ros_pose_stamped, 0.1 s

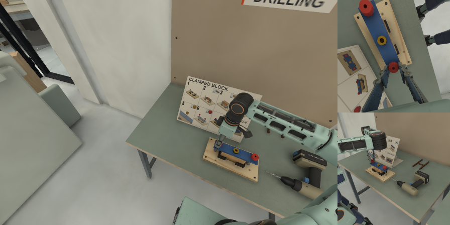R 440 92 117, 0 2 -100, -99 13 0, 32. Base. Head 26 49. Camera -7 169 768, 59 29 -75, 43 -90 0
pose: {position: {x: 0.4403, y: 0.0921, z: 0.1170}, orientation: {x: -0.658, y: 0.753, z: 0.005, w: 0.007}}
gripper: {position: 0.0317}
base: {forward: 0.0000, left: 0.0000, turn_left: 0.000}
head: {pan: 0.449, tilt: 0.849}

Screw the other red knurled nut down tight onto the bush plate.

pose: {position: {x: 0.4393, y: 0.0872, z: 0.1179}, orientation: {x: -0.460, y: 0.888, z: 0.002, w: -0.001}}
gripper: {position: 0.0211}
base: {forward: 0.0000, left: -0.0003, turn_left: 0.000}
